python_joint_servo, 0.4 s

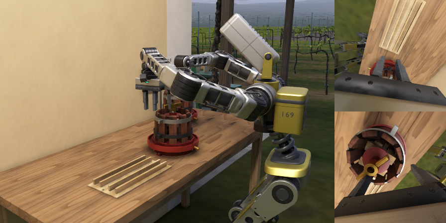R joints 112 7 -94 83 -68 91 -50, 414 37 222, 0 0 -100, -81 -58 0, 109. L joints 123 54 -102 93 -70 104 -51, 439 290 272, 0 0 -100, 100 0 0, 30. Torso joints 350. Base. Camera -215 1405 598, 44 -86 -26, -89 -46 -1
right.servo_j([1.962, 0.120, -1.644, 1.449, -1.179, 1.592, -0.871])
right.gripper.move(0.109)
left.servo_j([2.143, 0.941, -1.773, 1.618, -1.223, 1.816, -0.886])
left.gripper.move(0.030)
torso.move(0.350)
base.move(0.000, 0.000, 0.000)

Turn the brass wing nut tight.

right.servo_j([1.960, 0.216, -1.681, 1.437, -1.190, 1.596, -0.984])
right.gripper.move(0.110)
left.servo_j([2.142, 0.942, -1.774, 1.619, -1.224, 1.815, -0.885])
